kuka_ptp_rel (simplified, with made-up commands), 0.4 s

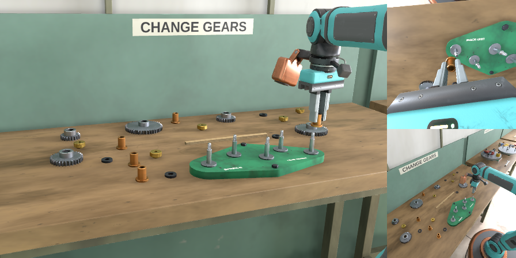R joints 24 -21 115 0 85 -24, 407 -155 112, 0 -1 -100, 0 100 -1, 19. Base. Camera -344 660 408, 82 -49 -30, -51 -86 2

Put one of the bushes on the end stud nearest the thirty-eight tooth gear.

PTP_REL {A1 -0.61, A2 -0.37, A3 0.88, A4 -0.08, A5 -0.49, A6 0.59}
GRIP(0.0)
